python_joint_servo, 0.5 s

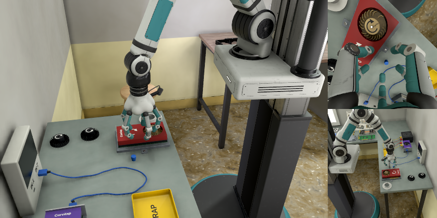R joints -20 33 122 1 25 -59, 469 153 95, 0 1 -100, 20 98 1, 73, tips 0 -45 146, 42 -14 146, 26 36 146, -26 36 146, -42 -14 146. Torso joints 753. Base. Camera 448 994 686, -6 -85 -52, -100 7 0
arm.servo_j([-0.352, 0.573, 2.122, 0.013, 0.442, -1.024])
arm.gripper.move(0.073)
arm.move_thumb(0.000, -0.045, 0.146)
arm.move_index(0.042, -0.014, 0.146)
arm.move_middle(0.026, 0.036, 0.146)
arm.move_ring(-0.026, 0.036, 0.146)
arm.move_little(-0.042, -0.014, 0.146)
torso.move(0.753)
base.move(0.000, 0.000, 0.000)

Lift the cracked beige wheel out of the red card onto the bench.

arm.servo_j([-0.216, 0.500, 2.302, 0.009, 0.340, -1.158])
arm.gripper.move(0.074)
arm.move_thumb(0.000, -0.044, 0.146)
arm.move_little(-0.043, -0.014, 0.146)
